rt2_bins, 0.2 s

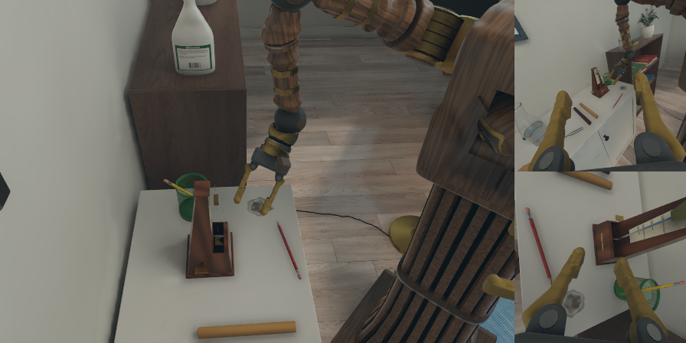R 398 -431 122, 68 5 -73, 41 -85 32, 50. L 416 40 371, 4 -100 -5, -100 -4 4, 100. Camera 897 -5 837, -56 -46 -68, -65 76 2

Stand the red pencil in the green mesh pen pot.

0 126 154 119 121 149 147 127 128 128 128 128 128 128 0
